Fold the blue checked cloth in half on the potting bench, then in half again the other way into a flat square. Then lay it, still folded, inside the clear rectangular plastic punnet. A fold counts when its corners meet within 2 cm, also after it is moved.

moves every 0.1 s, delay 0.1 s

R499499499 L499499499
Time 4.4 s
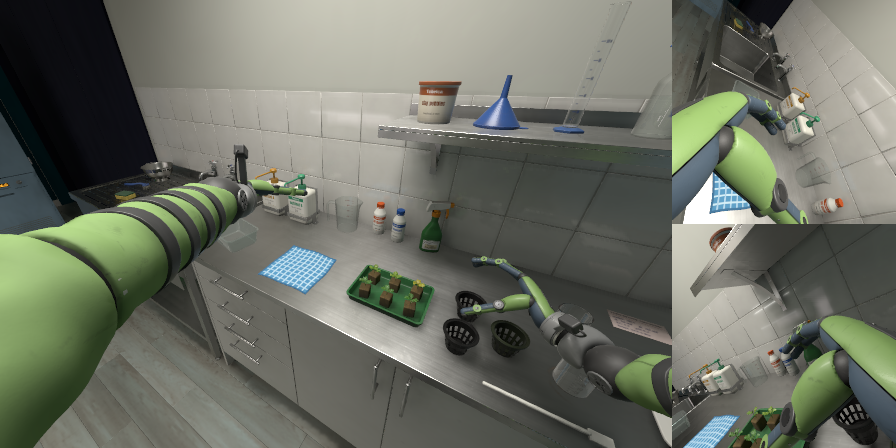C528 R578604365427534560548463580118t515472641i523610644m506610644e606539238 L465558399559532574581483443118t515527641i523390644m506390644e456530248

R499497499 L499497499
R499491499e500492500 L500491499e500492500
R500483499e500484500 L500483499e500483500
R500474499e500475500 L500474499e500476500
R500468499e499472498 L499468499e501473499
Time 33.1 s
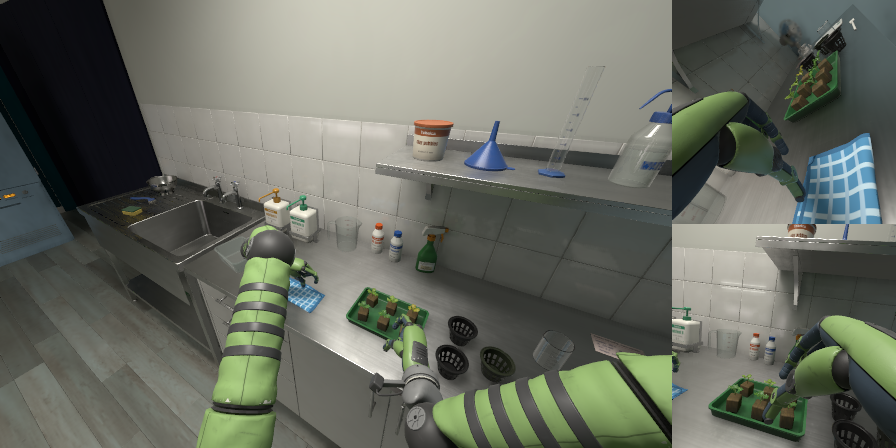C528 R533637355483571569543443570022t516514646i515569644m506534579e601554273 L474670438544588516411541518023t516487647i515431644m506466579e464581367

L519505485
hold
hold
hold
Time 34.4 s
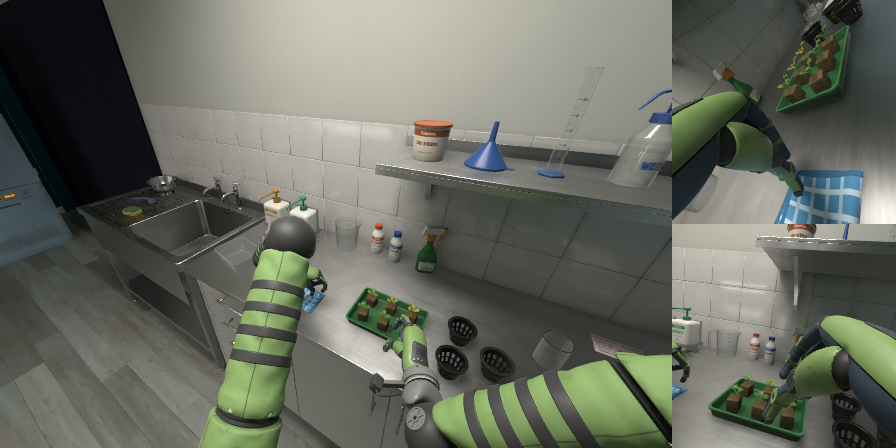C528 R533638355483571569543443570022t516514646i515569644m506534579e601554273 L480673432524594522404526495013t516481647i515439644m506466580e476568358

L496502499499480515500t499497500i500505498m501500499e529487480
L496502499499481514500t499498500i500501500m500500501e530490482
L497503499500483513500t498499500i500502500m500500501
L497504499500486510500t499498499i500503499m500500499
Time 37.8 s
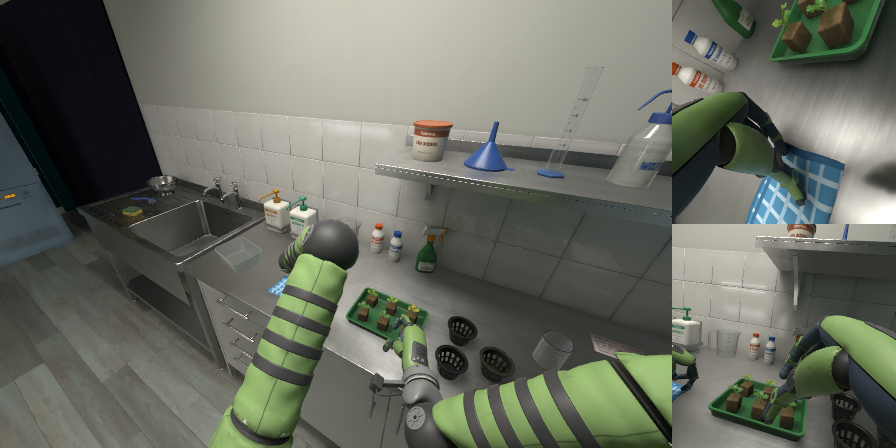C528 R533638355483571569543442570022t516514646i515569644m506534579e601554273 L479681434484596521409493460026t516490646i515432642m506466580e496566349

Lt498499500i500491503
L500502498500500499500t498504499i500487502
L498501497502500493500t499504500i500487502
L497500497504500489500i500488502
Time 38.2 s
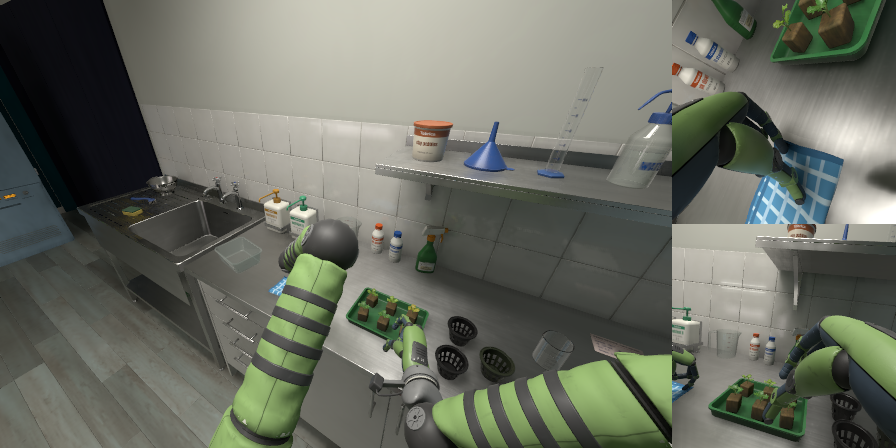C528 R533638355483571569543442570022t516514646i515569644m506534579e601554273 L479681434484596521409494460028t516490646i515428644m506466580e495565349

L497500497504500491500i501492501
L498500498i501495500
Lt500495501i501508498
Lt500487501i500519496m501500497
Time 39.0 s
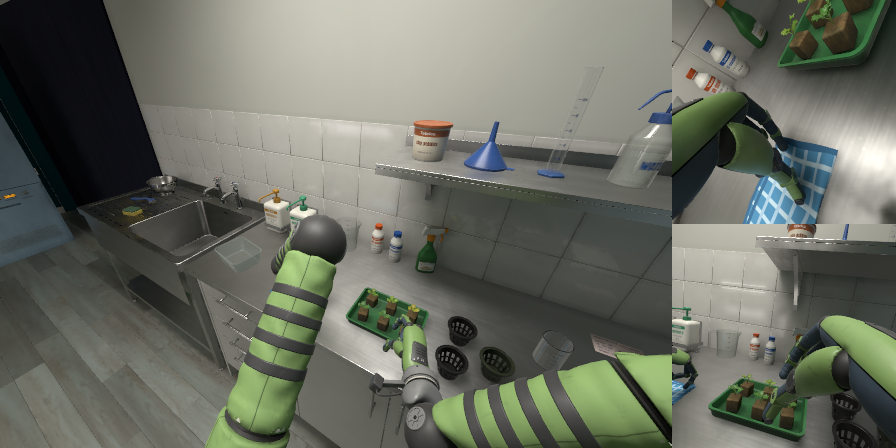C528 R533638355483571569543442570022t516514646i515569644m506534579e601554273 L479680434493597525409504460029t515490646i515426643m506466580e490564350

L503488500501500498500t500488501i500512500
L510484505502500496500t500488500i500512500
L518485511503500494500t499498500i500501500
L523489515504500491500t499491501i500507498m501501499
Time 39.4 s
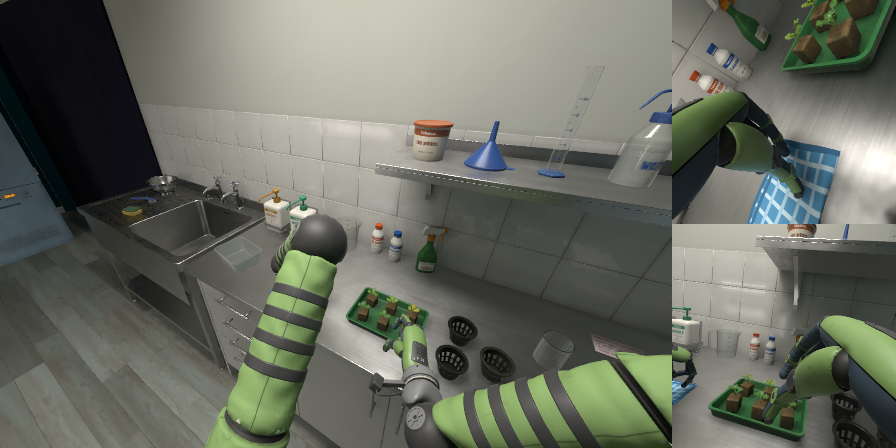C528 R533637355483571569543443570022t516514646i515569644m506534579e601554273 L480678434495597525409506460016t516482647i515436644m506465580e490563349

L526492517504500490500t499497500i500504500m501501501
L524495515504500491500t499496500i500504499m500501500
L521499512504500493500m500501497
L515505508503500495500i500501500m500501501
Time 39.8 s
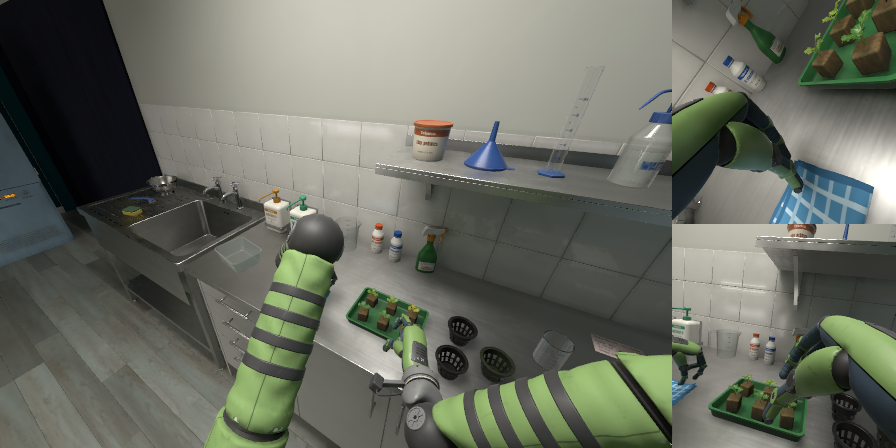C528 R533637355483571569543443570022t516514647i515569644m506534579e601554273 L487675439503596529410515460010t517478647i515441643m507466580e489563351

L509509504m500501500
L505512501i500502500m500501498
L504513500t499501499i500499501m500501501e506512507
L503511499t499500499i499500500
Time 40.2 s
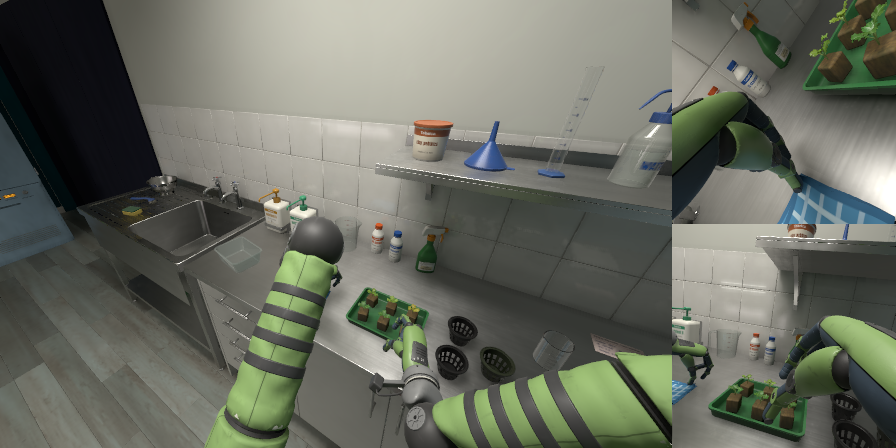C528 R533637355483571569543443570022t516514646i515569644m506534579e601554273 L493677443509595531411521461009t517478647i516442643m506466579e489566353

Lt499496499i500503499m500501500
L500495499t499499500i500501500m501501501
L500484499t499500500
L491479501499495500500
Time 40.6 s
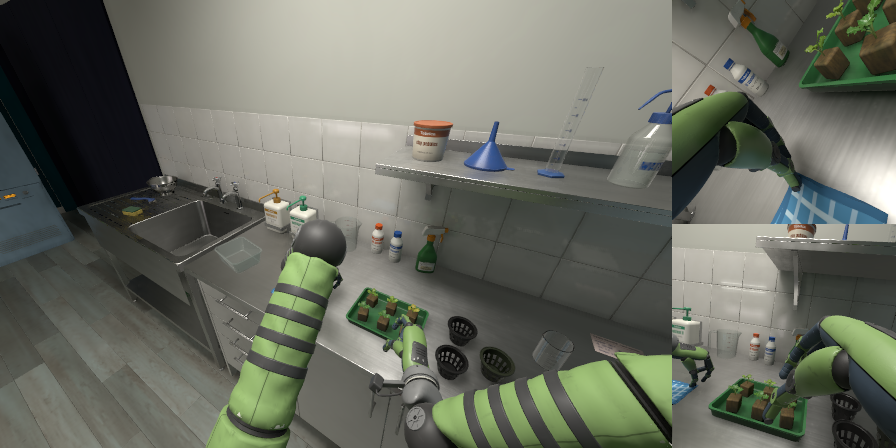C528 R533637355483571569543442570022t516514647i515569644m506534579e601554273 L493679443508595532411521461006t516476647i515443643m506466580e490568354

L479480503498489501500m500500501
L467488505497482502500e497492495
L461494506496479502500e498496497
L458497507496477502500m500500501e499499499
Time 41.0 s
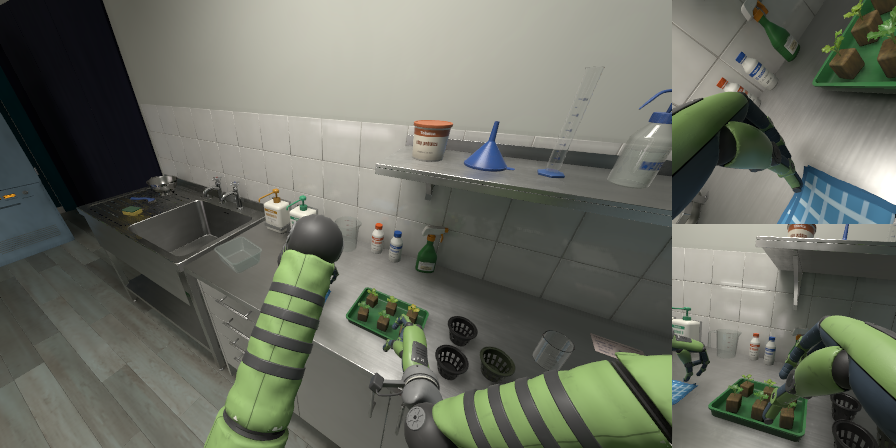C528 R533637355483571569543442570022t516514646i515569644m506534579e601554273 L488674444505595530415519452008t516477647i515442644m506466580e488564351

L456498507496477502500t499500499e498500500
L456498507496476502500e498501502
L456498507496476502500t499500499m500500501e498502503
L457498508496476502500e499503504
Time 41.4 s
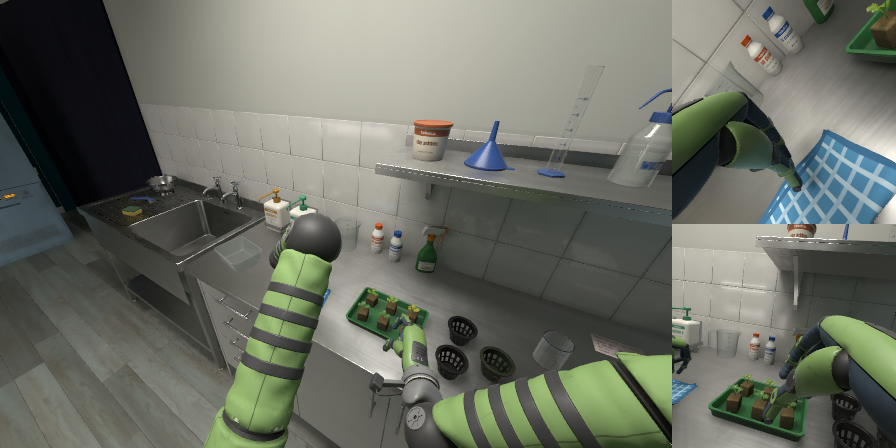C528 R533637355483571569543443570022t516514647i515569644m506534579e601554273 L473673446495597525430515430007t516476647i515442644m506466581e487563351

L456498508496477502500m500501501e499505505
L457498508496477502500
L457499508497477502500
L460502510497479502500m500501501
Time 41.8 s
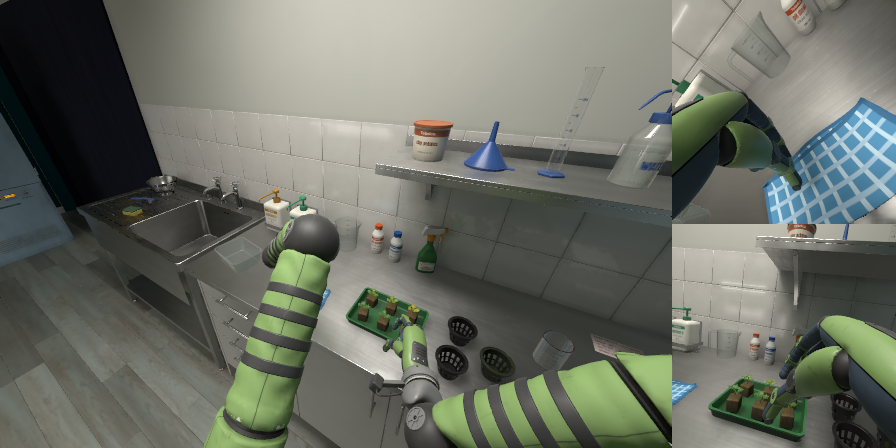C528 R533638355483571569543442570022t516514646i515569644m506534579e601554273 L460673449488598519449510415007t517475647i515442644m506465581e487564352

L464507513497482502500
L474511512498487502500t499502498m500500502
L484514508499492501500e502519513
L493514504
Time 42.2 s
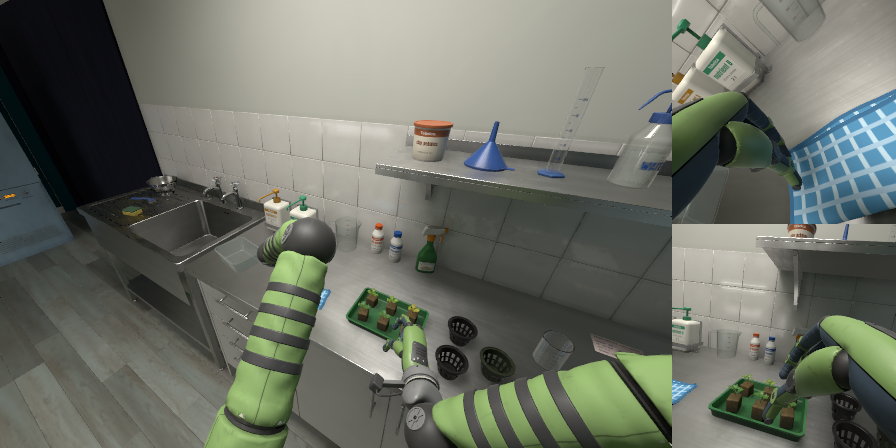C528 R533638355483571569543442570022t516514647i515569644m506534579e601554273 L446675452483598511470506405006t517475647i515442644m506466581e485569356

L497514500
L500510499
hold
L500503498t498506499m500501500
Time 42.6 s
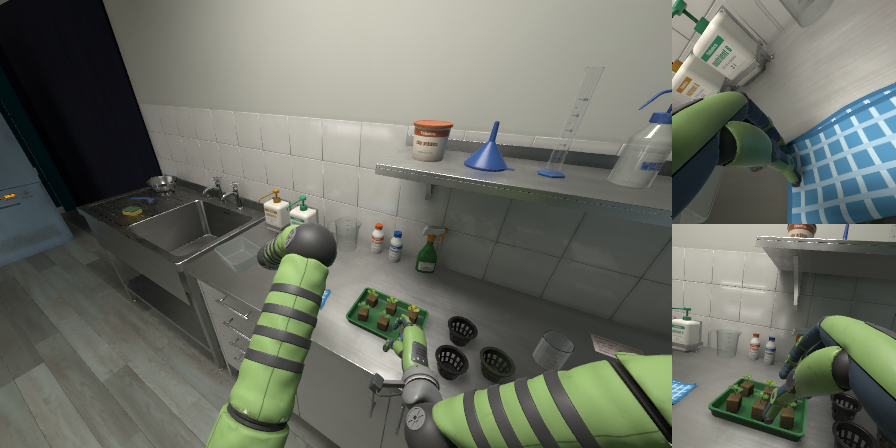C528 R533638355483571569543443570022t516514647i515569644m506534579e601554273 L443680454482598510475505403003t517472646i515442644m506465582e486573359

Lt498508499
Lt498509499
Lm500501500
L499503499t498511499i500498500
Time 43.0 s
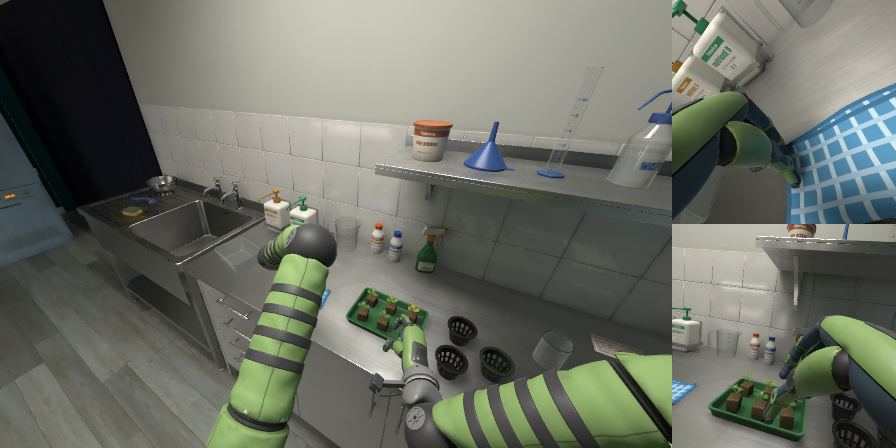C528 R533638355483571569543443570022t516514647i515569644m506534579e601554273 L443680454482598510475505403004t516473646i515442644m506466582e485573359

L500503500t498517500i500492500m500501499
L501503502t498522499i500490500
L501503503t499520499
L501503504t500515498
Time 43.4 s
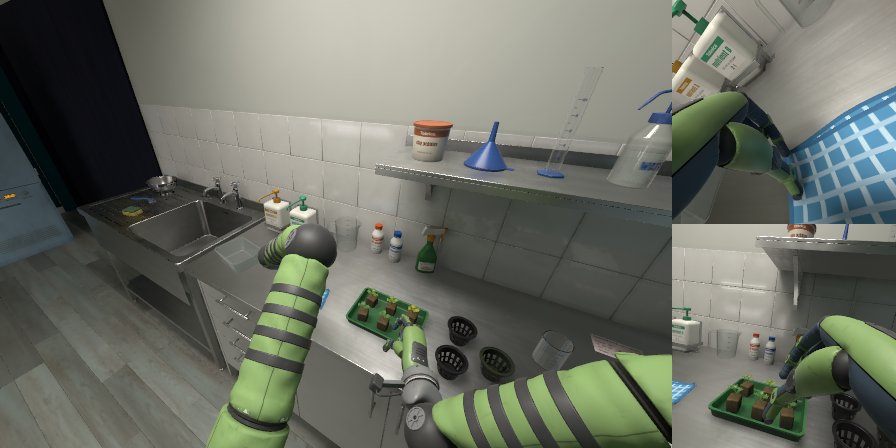C528 R532638355483571569543442570022t516514646i515569644m506534579e601554273 L443680455482598510475505403021t514487646i515433644m506468582e485573359

L501503504t500509499
L501503503t500504499
L501503503t500501500m501499499
L501502502t501497500
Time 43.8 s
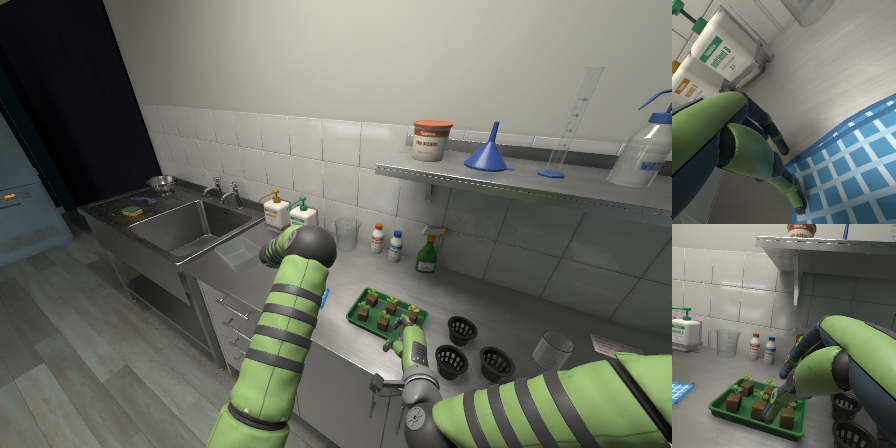C528 R533638355483571569543442570022t516514646i515569644m506534579e601554273 L444680457482598509475505403033t514498645i515431644m506467581e485574360

Lt501494501
Lt501492501
Lt501491501
Lt501491501
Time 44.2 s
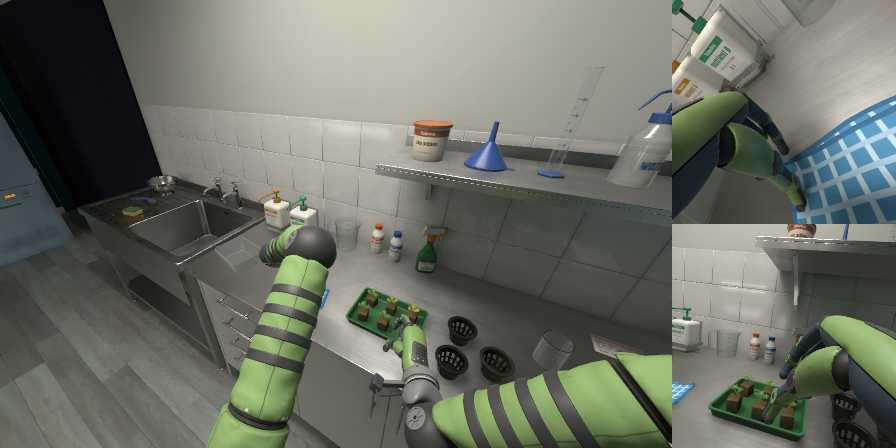C528 R533638355483571569543442570022t516514646i515569644m506534579e601554273 L444680458481598509475504403031t515495646i515431644m506466581e485575360

Lt501491501
Lt500491501
Lt500491501
Lt500491501
hold
L501496499t501491500
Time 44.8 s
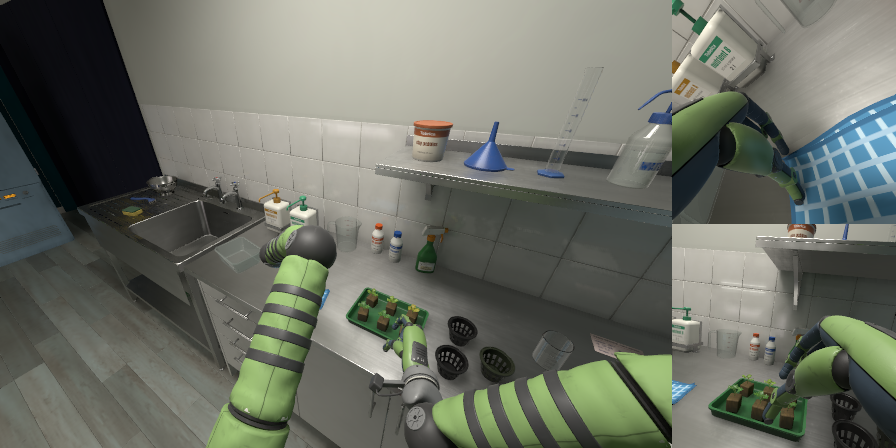C528 R533638355483571569543442570022t516514647i515569644m506534579e601554273 L444680458481598509475504403026t515489646i515431644m506465581e485575360

L502487498501502499500
L503483496502507498500
L504483492503513497500t499500500
L505489489503518496500t498505500
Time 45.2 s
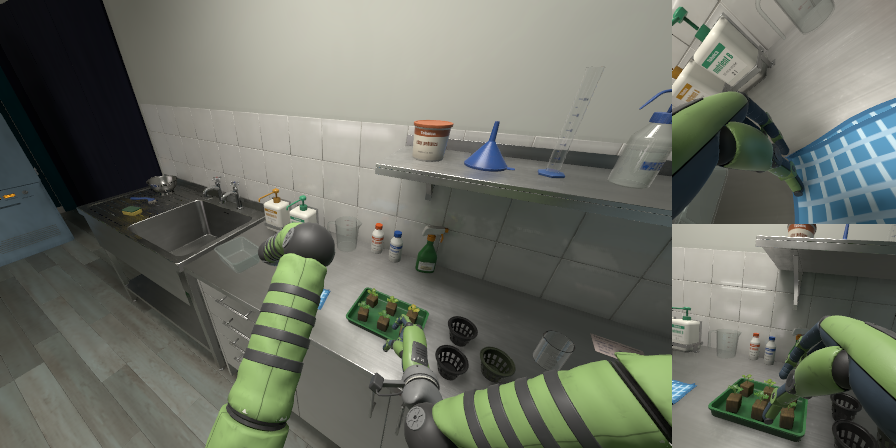C528 R533638355483571569543443570022t516514646i515569644m506534579e601554273 L444678457482598510473505404018t517481647i515431644m506465581e484573359

L505492488504521495500
L506494488504522495500t499503500e480494500
L505493488504522495500e480496501
L506493488504522495500e481499502
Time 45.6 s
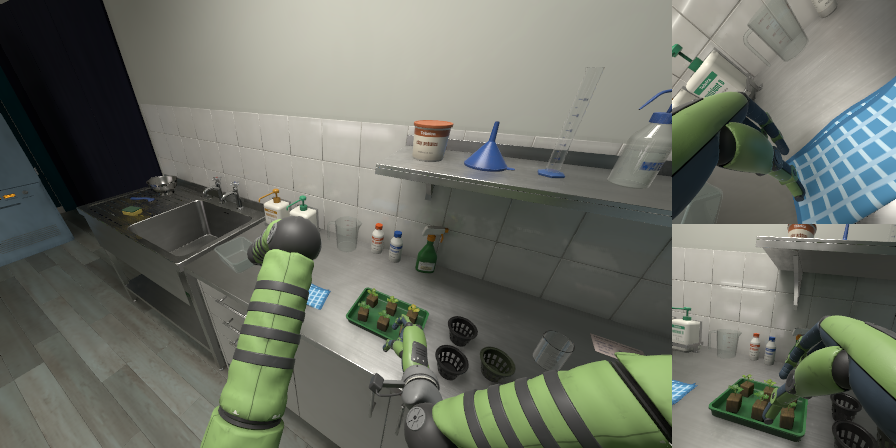C528 R533637355483571569543443570022t516514647i515569644m506534579e601554273 L447675454491598518450511414023t516487647i515431644m506466581e478568358

L505493487504522495500e479500504
L505494487504523494500
L506494488504523494500
L506495488503523495500
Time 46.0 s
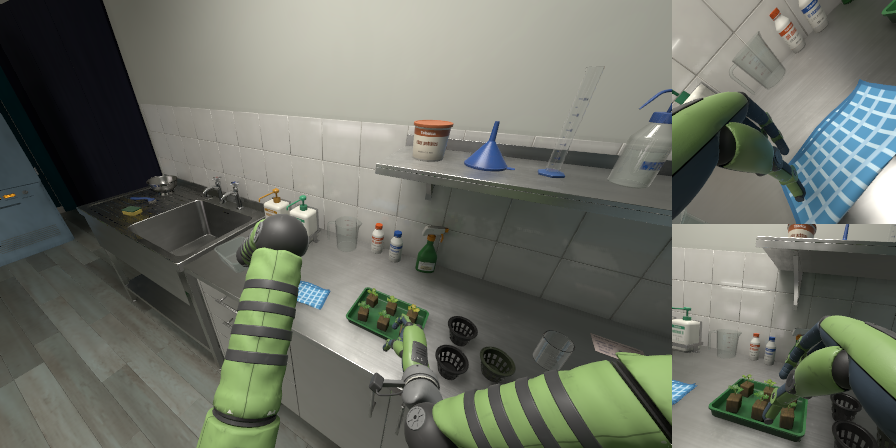C528 R533637355483571569543443570022t516514647i515569644m506534579e601554273 L449673451501597523433518428023t516487647i515431644m506466581e471567358

L506494489503522495500
L505495489503522495500
L504495490504522494500
L503497492504522495500
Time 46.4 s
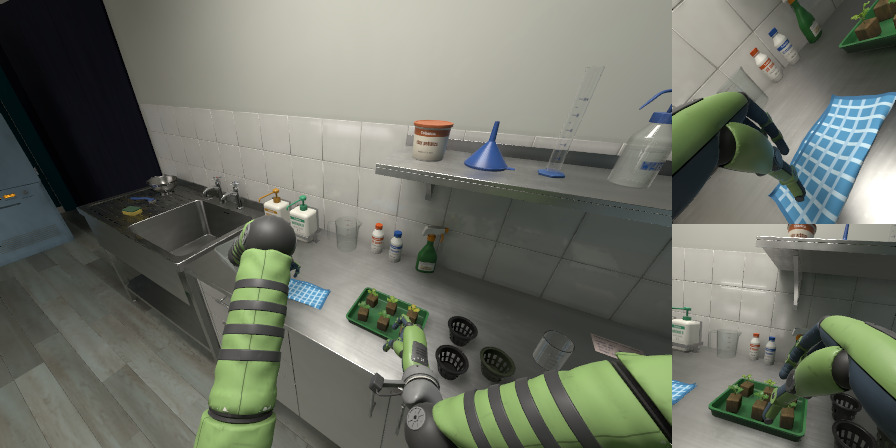C528 R533637355483571569543443570022t516514646i515569644m506534579e601554273 L452671447514596525416525451023t516487647i515431644m506466581e465569360

L501499495504522495500
L500500498504523495500
L498501499504523495500
L498501499504523495500
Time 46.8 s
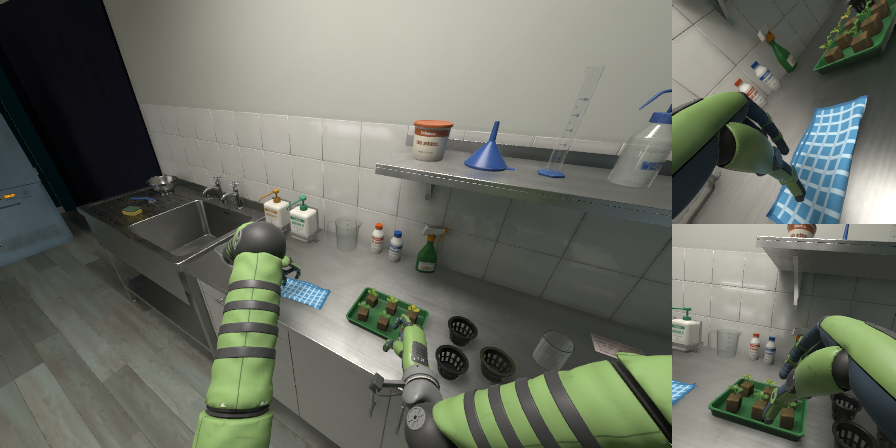C528 R533637355483571569543443570022t516514647i515569644m506534579e601554273 L453671446526593524408532476023t516487647i515431644m506466581e459575364

L498502499503522495500
L498501500503522495500t499501499m500500501
L498502500503521495500
L499501499503518495500t499500499
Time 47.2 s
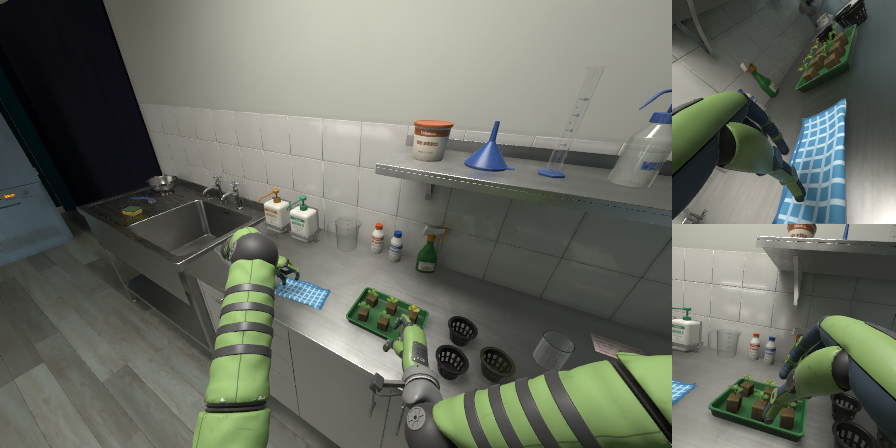C528 R533637355483571569543443570022t516514646i515569644m506534580e601554273 L452672446537591520407538501023t516487646i515431644m506466581e452584369

L499501499503514496500
L500499499502509498500
L500499499501505499500
hold
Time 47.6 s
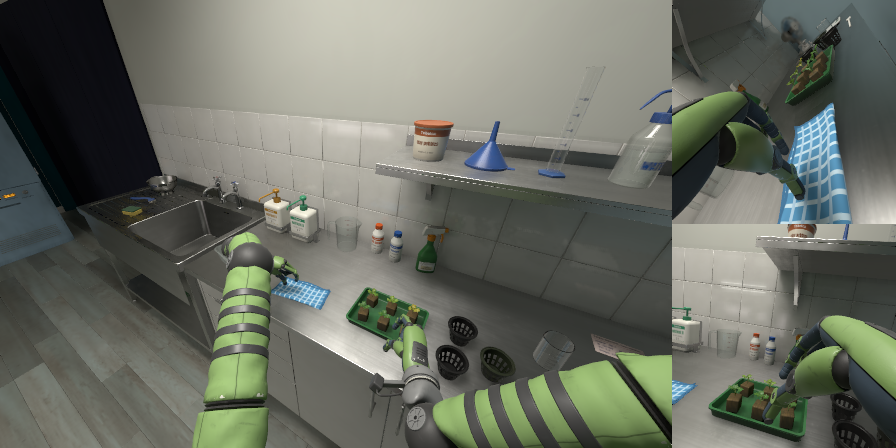C528 R533637355483571569543443570022t516514647i515569644m506534580e601554273 L452672446543589516410541516021t517485647i515431644m506466581e448593371

hold
hold
L500504501
L499509504501499501500
L499513504
